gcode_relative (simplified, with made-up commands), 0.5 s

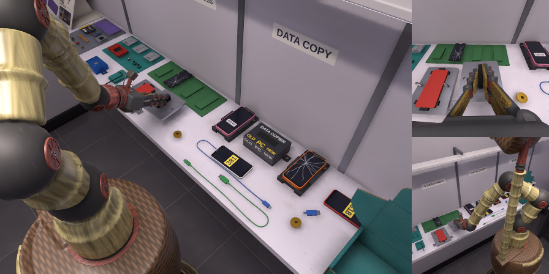R 455 285 984, 82 3 -58, 4 -100 0, 11. Camera 9 -447 1723, 43 49 -75, 71 -70 -5

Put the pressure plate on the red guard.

G91 G1 X-7.1 Y89.2 Z43.4 A-0.1 B-0.1 C-3.3 S0.2
